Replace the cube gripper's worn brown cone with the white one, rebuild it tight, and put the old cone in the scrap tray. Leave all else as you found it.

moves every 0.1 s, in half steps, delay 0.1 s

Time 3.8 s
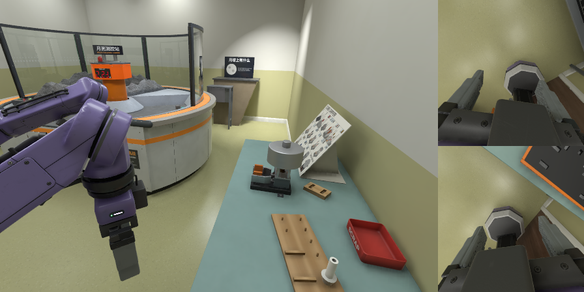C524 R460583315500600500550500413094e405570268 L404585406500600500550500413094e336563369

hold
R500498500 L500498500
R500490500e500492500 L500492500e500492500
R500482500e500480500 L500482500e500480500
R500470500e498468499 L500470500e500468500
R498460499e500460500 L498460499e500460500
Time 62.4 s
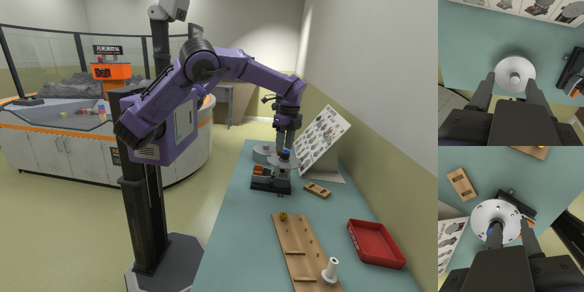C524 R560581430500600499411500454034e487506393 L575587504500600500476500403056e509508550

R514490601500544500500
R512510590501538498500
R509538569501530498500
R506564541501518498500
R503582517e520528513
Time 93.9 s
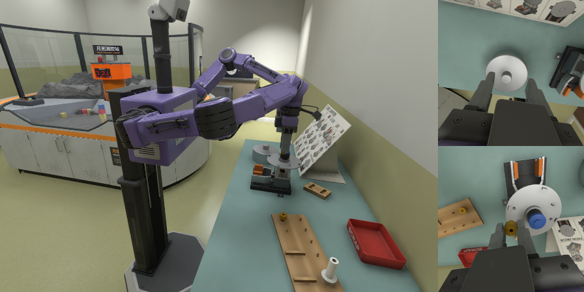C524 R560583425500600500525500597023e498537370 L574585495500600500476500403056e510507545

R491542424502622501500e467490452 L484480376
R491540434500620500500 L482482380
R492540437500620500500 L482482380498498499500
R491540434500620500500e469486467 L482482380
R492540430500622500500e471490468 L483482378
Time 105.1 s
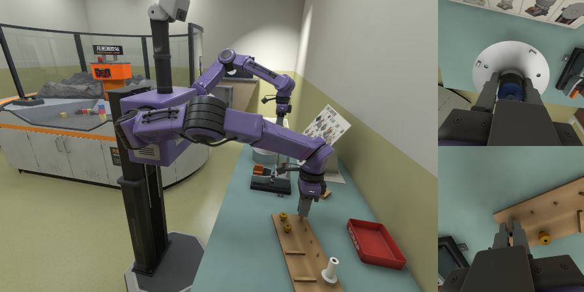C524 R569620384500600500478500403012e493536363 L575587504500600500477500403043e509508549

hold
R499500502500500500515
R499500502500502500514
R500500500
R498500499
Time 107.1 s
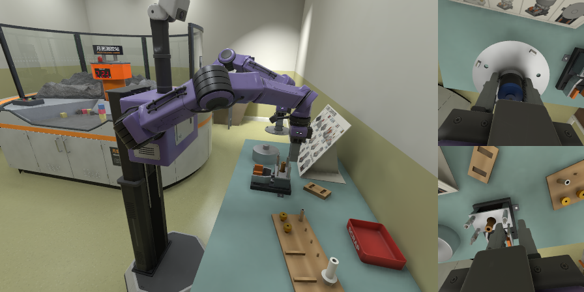C524 R569590425500600500477500403026e496521383 L575587504500600500477500403043e509508549

R498576506
R498574499
R498550499
R499524502
hold
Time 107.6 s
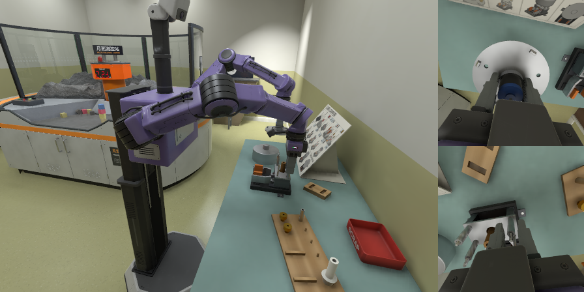C524 R569605427500600500477500403026e499526385 L575587504500600500477500403043e509508549

hold
hold
hold
hold
R498500499500498500474
hold
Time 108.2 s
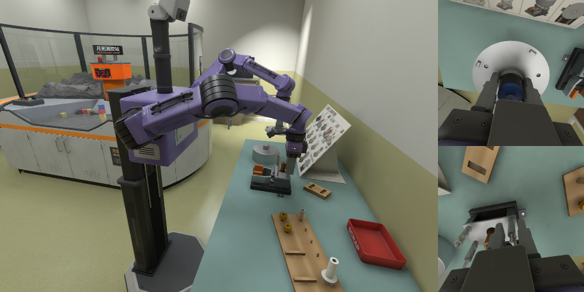C524 R569605427500600500477500403026e499527385 L575587504500600500477500403043e509508549

hold
hold
hold
hold
R500458500e493490496
R500416500
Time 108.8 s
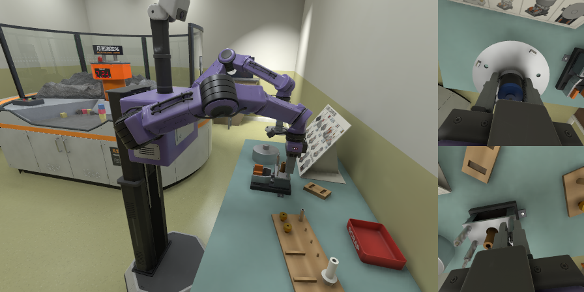C524 R568605427500600500478500403012e499527385 L575587504500600500477500403043e509508549

R498384499
R497388493 L497496501
R498418463
R500460428e480490458
R501504402e484506438
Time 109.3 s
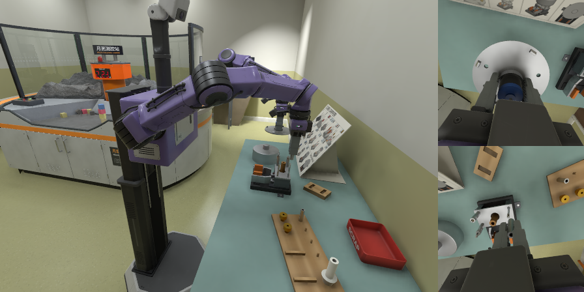C524 R568583424500600500478500402012e495519385 L575587504500600500477500403043e509508549

R503532396e485516437
R500546399e487522441
R500550403
R500550406
R501552405
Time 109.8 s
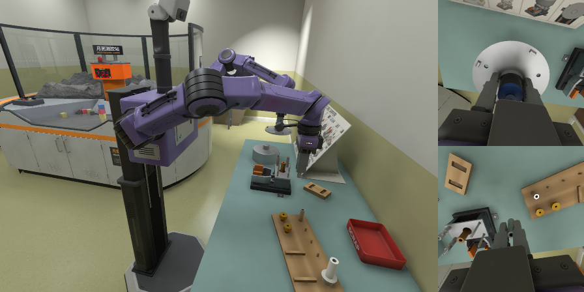C524 R569591401500600500478500403012e492522371 L575587504500600500477500403043e509508549

R501552402
R501552402e486536452
R500552403
R501548409
R499532437
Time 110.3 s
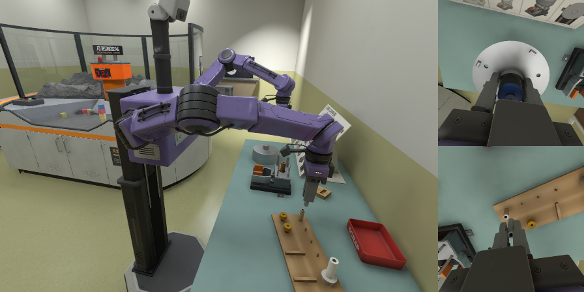C524 R569603379500600500478500402012e489530361 L575587504500600500477500403043e509508549

R498516470
hold
hold
hold
hold
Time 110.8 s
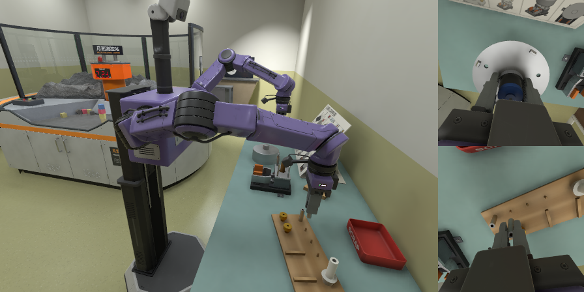C524 R569606373500600500478500403012e488532358 L575587504500600500477500403043e509508549

hold
R500524500
R499548502
R499564502
R500560500501500498500
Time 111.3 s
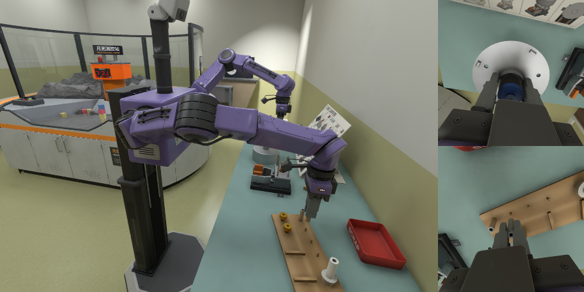C524 R569612373500600500478500403012e489534358 L575587504500600500477500403043e509508549

R498548499
R497534501e502518494
R497518501
hold
hold
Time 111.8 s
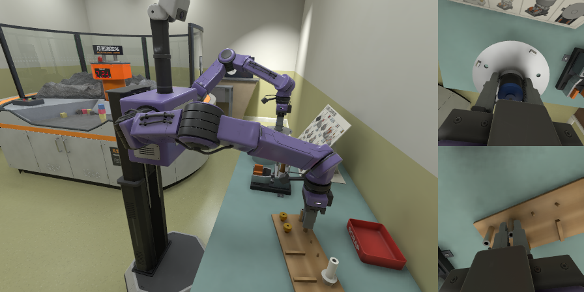C524 R569621373500600500478500403012e491538358 L575587504500600500477500403043e509508549

R500502500500500500515
R500502500500500500514
hold
hold
R498492499
R498462499
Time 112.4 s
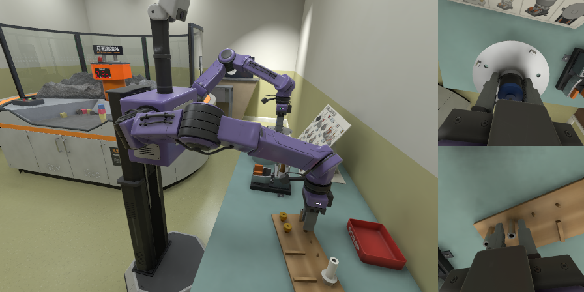C524 R569621373500600500478500403026e491538358 L575587504500600500477500403043e509508549

R498432506
R497420541
R492430579e500460524
R491438607e507462533
R490442616e511464541
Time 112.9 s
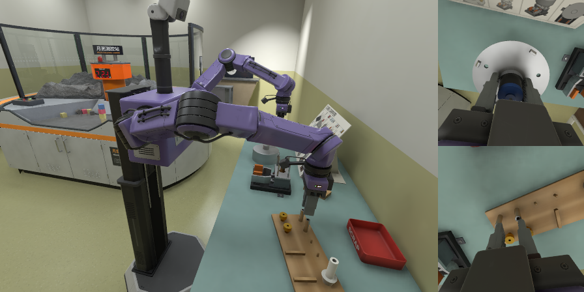C524 R569609379501600500478501403026e489531360 L575587504500600500477500403043e509508549

R490444616e511462548
R490444616e512464554
R490444616e513468557
R488448618e515472561
R490456619e516476566
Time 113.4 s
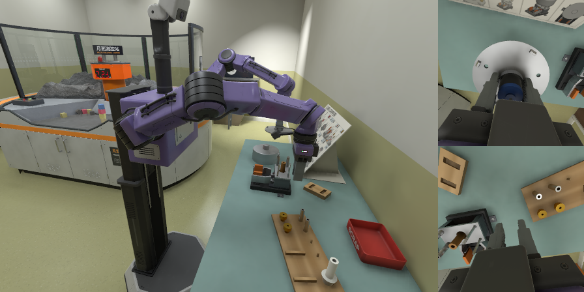C524 R567596406500600500478500403026e492523371 L575587504500600500477500403043e509508549

R490466623e517482572
R491474624e518488577
R490480626e517496579
R490492626e517504582
R490508619e519512580
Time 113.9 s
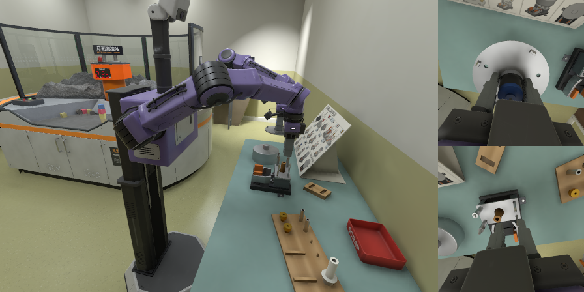C524 R565588434500600500478500403026e496519387 L575587504500600500477500403043e509508549

R492538587e517520557
R495566547e516526530
R499584516e518532510
R499586502e516534501
R498558499
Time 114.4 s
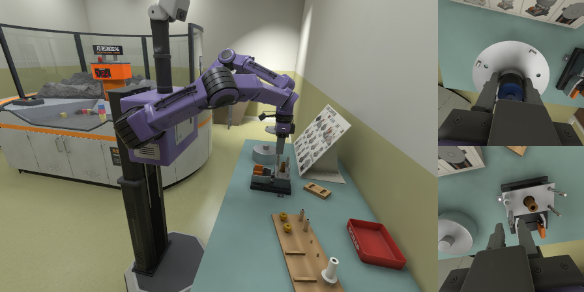C524 R564597451500600500478500403026e500524399 L575587504500600500477500403043e509508549

R498528499
hold
hold
hold
hold
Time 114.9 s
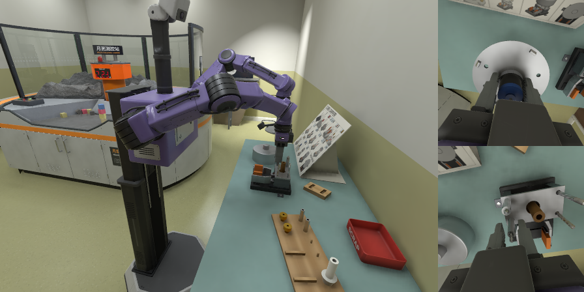C524 R564605451500600500478500403026e501527399 L575587504500600500477500403043e509508549

hold
R500498500500500500474
hold
hold
hold
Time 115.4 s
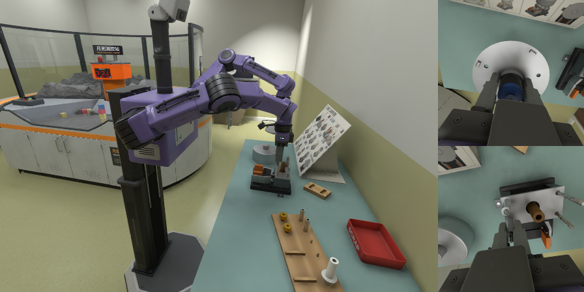C524 R564605451500600500478500403012e501527399 L575587504500600500477500403043e509508549

hold
hold
R498458499
R498416499
R498386499e480458501
R497388493e481464497
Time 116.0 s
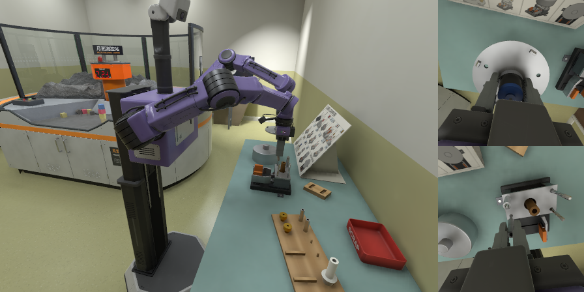C524 R564596451500600500478501403012e500524399 L576587504500600500477500403043e509508549

R500416457e483470472
R506452412e481478442
R507488382e481488420
R507508372e482498416
R507522372e483506418
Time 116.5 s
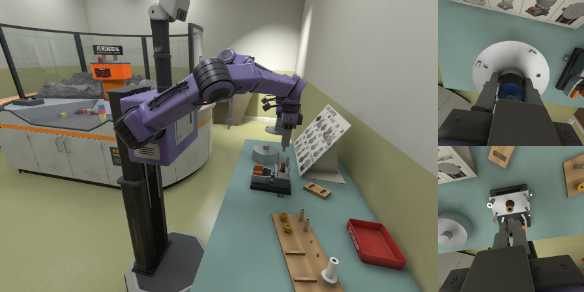C524 R565582436501600501478501403012e496518391 L575587504500600500477500403043e509508549

R507528375e482512423
R508534377e483516428
R507538379e483520433
R505542378e483526436
R505542378e482528440
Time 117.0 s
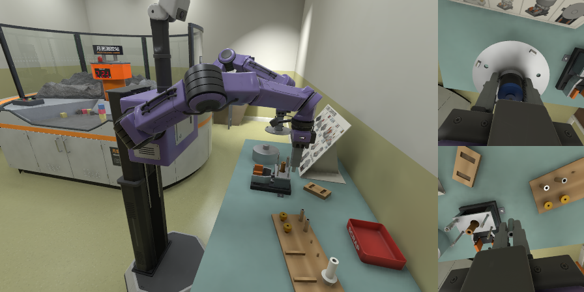C524 R566590408500600501478501402012e491520373 L575587504500600500477500403043e509508549

R507540379e484530446
R507540379e484532448
R507540379e485534454
R507542379e487538458
R507544379
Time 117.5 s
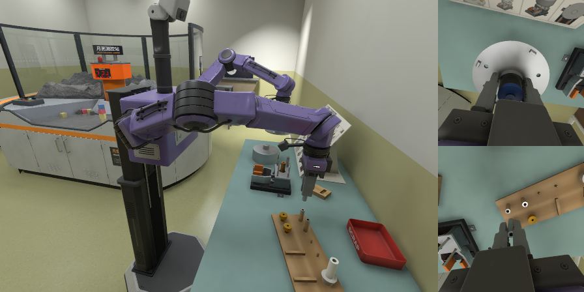C524 R568599380500600501478501402012e488528360 L575587504500600500477500403043e509508549

R507544386
R504530423
R503512463
R500500493
hold
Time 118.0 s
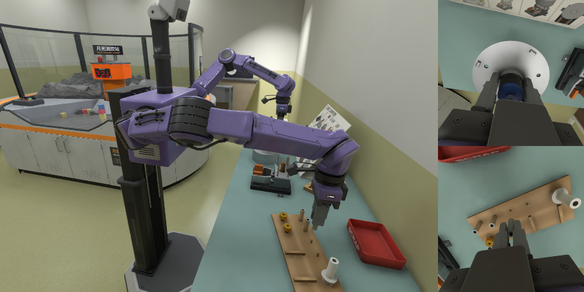C524 R569606361500600501478501403012e486534355 L575587503500600500477500403043e509508549

hold
hold
hold
R500524500
R500550500
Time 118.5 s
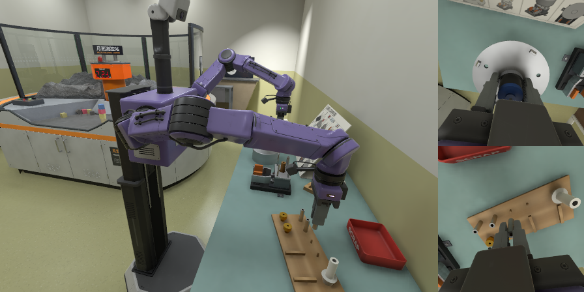C524 R569606362500600500478500403012e486534355 L575587504500600500477500403043e509508549

R500564500
R500560500
R500548500e503526495
R497536501e503522495
hold
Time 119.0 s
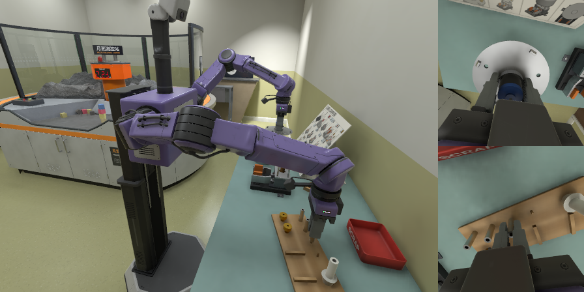C524 R569619362500600500478500402012e488539355 L575587504500600500477500403043e509508549

R498506499
R500502500
hold
hold
R500502500501500498515
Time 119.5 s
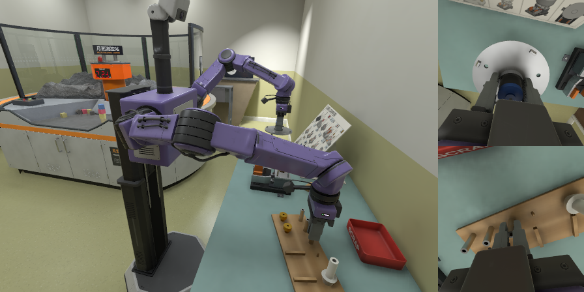C524 R569620362500600500478500403012e489541355 L575587504500600500477500403043e509508549

R500502500501500498514
hold
hold
R497478501
R498446499
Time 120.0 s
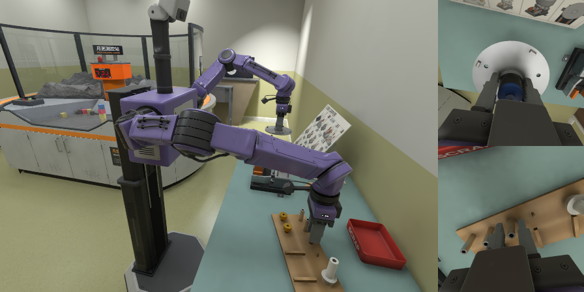C524 R569621362501600501478501403026e488541354 L575587504500600500477500403043e509508549

R500426522
R502430562
R503444596499500502500
R505452614e518468541
R506456617e520472545
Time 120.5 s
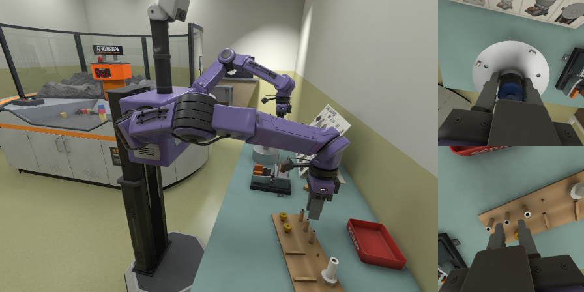C524 R569607373501600500478501403026e488533357 L575587504500600500477500403043e509508549

R504456616e521474548
R502456615e520474552
R503456618e521476558
R506454617e522478563
R506456617e522482568
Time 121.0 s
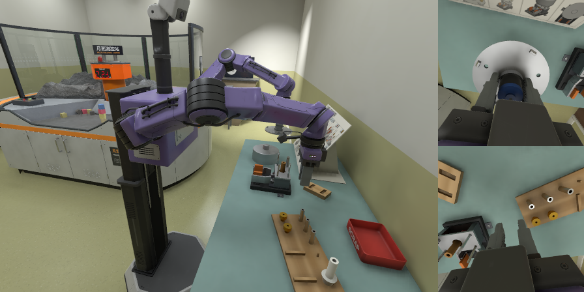C524 R571597400500600500477500403026e493527369 L575587504500600500477500403043e509508549

R505460619e521486572
R505466619e521492577
R503470620e520496581
R503476620e520502586
R503486620e520512588
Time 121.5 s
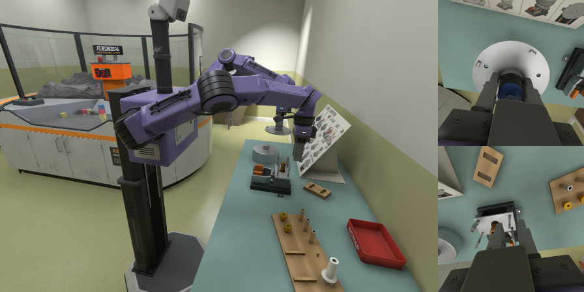C524 R573589427500600500477500403026e498524386 L575587504500600500477500403043e509508549

R503502620e521524591
R503526599
R502556562
R502576526
R502586504
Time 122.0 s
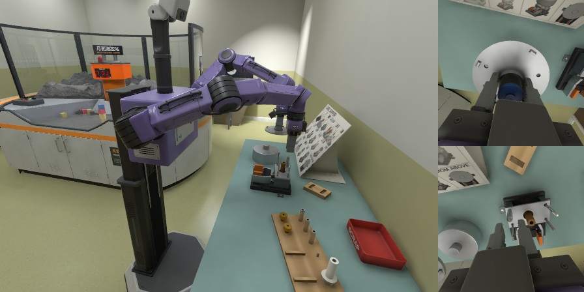C524 R574594449500600500477500403026e502529404 L575587504500600500477500403043e509508549

R499572497
R499540497
hold
R500500500
hold
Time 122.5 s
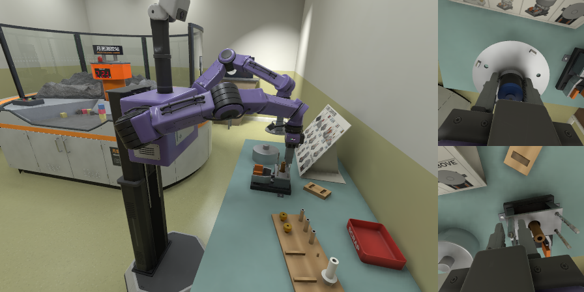C524 R574605449500600500477500403026e504534404 L575587504500600500477500403043e509508549

hold
R498500499500500500474
hold
hold
hold
